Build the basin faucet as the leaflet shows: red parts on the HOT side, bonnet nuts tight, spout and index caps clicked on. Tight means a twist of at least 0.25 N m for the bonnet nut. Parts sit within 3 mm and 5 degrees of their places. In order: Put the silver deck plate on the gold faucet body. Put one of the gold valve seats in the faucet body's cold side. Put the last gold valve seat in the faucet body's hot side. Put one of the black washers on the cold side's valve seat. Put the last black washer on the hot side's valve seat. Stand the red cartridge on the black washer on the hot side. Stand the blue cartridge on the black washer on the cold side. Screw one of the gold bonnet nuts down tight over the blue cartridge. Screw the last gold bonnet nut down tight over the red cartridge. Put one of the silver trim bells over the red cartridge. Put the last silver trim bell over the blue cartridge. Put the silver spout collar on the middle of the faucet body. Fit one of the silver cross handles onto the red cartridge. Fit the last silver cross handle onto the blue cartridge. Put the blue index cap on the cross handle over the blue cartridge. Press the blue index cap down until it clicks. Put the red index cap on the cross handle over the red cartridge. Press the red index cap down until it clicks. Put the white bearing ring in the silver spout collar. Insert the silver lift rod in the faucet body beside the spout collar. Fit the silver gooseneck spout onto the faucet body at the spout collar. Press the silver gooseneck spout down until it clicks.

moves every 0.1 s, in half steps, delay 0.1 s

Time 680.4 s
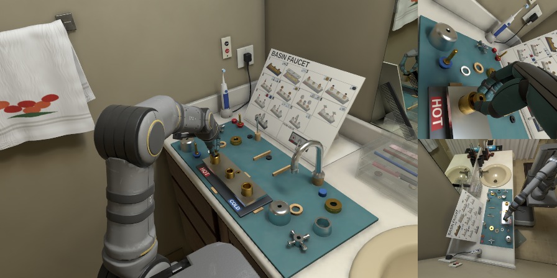C533 R490639447503600507528492596012t512526605i521550605m505550605e465560350

R498510501
hold
R500504500
R500502500
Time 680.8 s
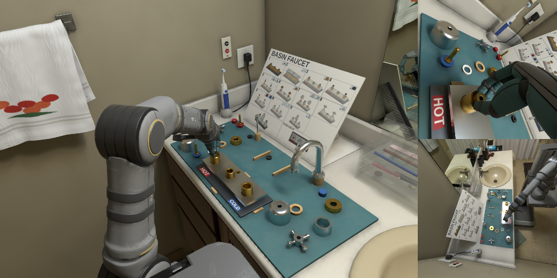C533 R490640447503600507528492596012t512526605i521550605m505550605e465560350

hold
hold
Rt502510497i498493498m500496498
Rt501503499i499498499m500499499
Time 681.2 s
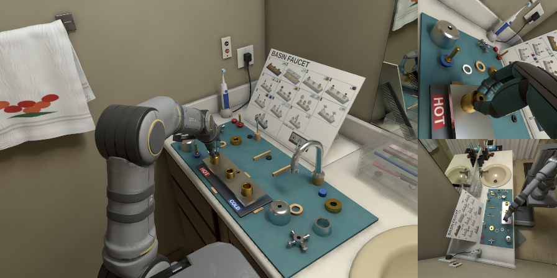C533 R490641447503600507528492596012t512526605i521550605m505550605e465560350

Rt500499500i500501500m500501500
Rt500499500i500501500
Rt500499500i500502500m500502500
Rt500498500i500502500m500503500
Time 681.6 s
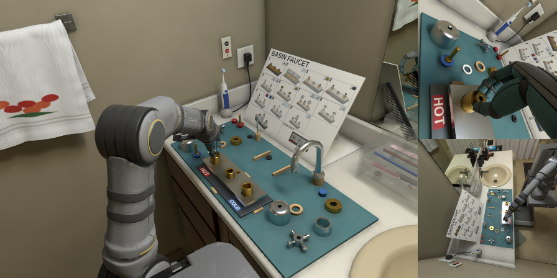C533 R490641447503600507528492596016t512524605i521552606m505552605e465560350

Rt500496500i500503500m500504500
Rt500498500i500503500
hold
Rt500501500i499501500
hold
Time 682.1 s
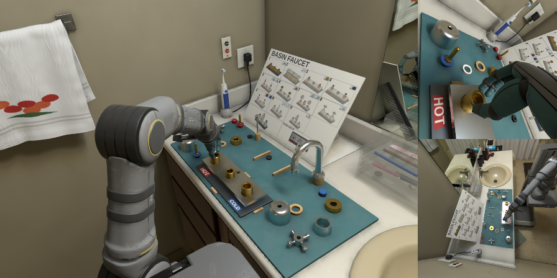C533 R490641447503600507528492596022t512522605i520556606m505556605e465560350

hold
R501492502
R501486502
R500486500
R498490501
hold
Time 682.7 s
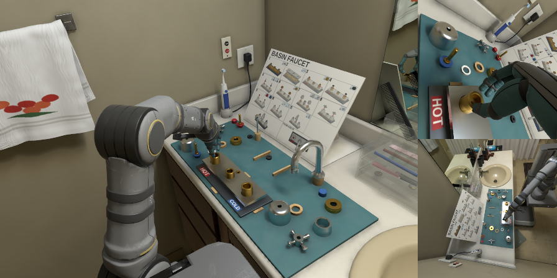C533 R490639447503600507528492596021t512522605i520556606m505556605e465560350

hold
hold
R500500500
Rt500497500i499505501m500497498
Rt500487502i498516502m499487488
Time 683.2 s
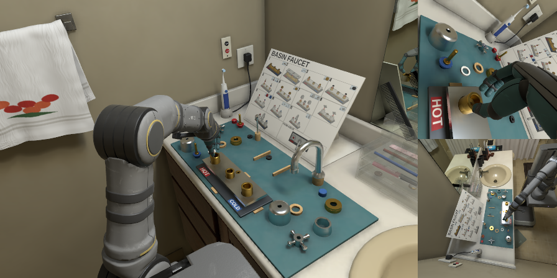C533 R490639447503600507528492596022t512522605i520556606m505556605e465560350

Rt500476500i496526500m499483475
Rt501472498i495526497m500484467
Rt501479497i495517496m501493474
Rm501500484
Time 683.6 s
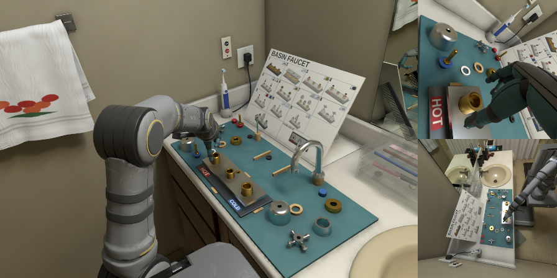C533 R490639447503600507528492596055t513494605i515586605m505536571e465560350

Ri498503499m500500492
Rm500500496
hold
R503498501t500502501i500492502
R515488503498506501500t500508501i500487495
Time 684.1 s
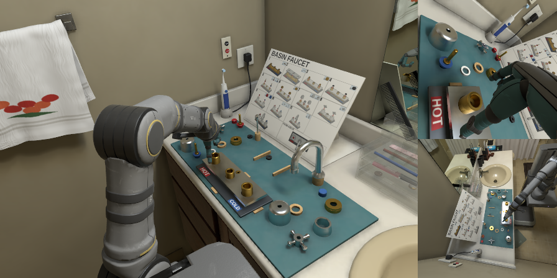C533 R490639447503600507528492596061t513490603i513589604m505536563e465560350

R533478507498514501500t500510498i500485490
R564486514497530504500t500511494i500488487
R591502517497544504500i500491491
R608520520497554504500i501490496
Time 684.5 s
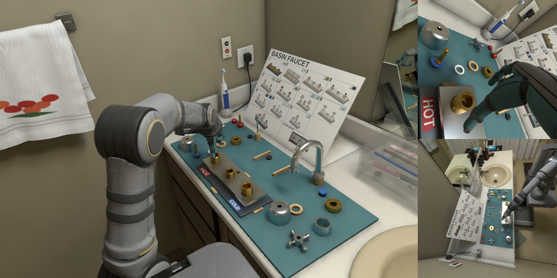C533 R494636447503600506534493594042t512499602i513571595m505536563e465560350

R617532519496560502500t501501490i501492499e520532564
R617536519495564503500t499502488
R618538521495566503500t500509491
R615538520496564502500t500510495i500499500
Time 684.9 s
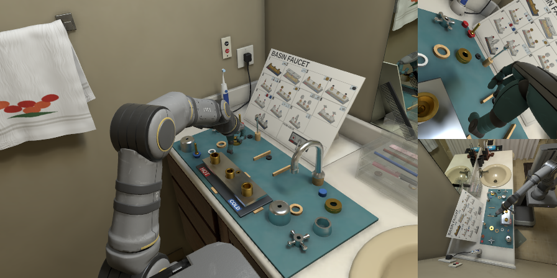C533 R511640450501600503560497580030t513506596i514561592m505536563e468565359

R612538520496558502500t501510497
R600532517498548501500t500501499i500498499m500500499
R582526513498536501500t500500499i501495498m500500498
R552518509t500501500i500500501m500501500
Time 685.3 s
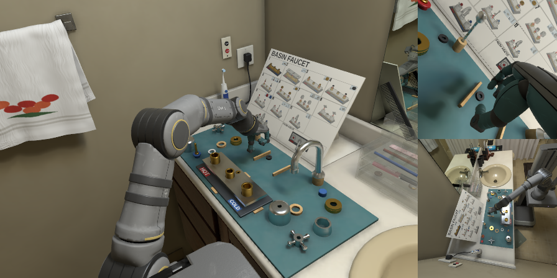C533 R528646453500600500582500557019t514516591i514560591m505536563e472573371

R530510505t501503500i500502501m500500501
R510504502500504500500t500501500i500501501m500500501
Rt500502500i500501500
hold
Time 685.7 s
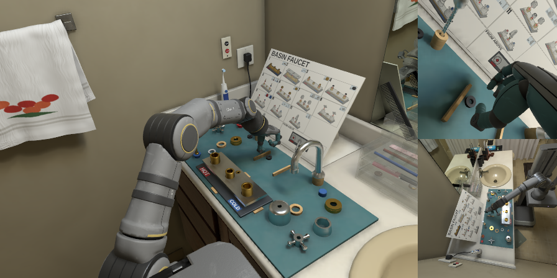C533 R535648454500600500587500549018t514518591i514559592m505537562e475578375

hold
hold
R498514501
R498528501
R498544501
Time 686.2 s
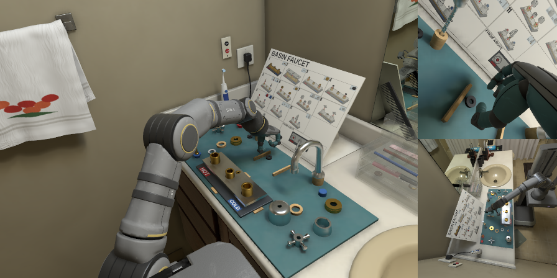C533 R535649454500600500587500549017t514519591i514560592m505537562e475578375

R500548500
R500544500
R500536500
hold
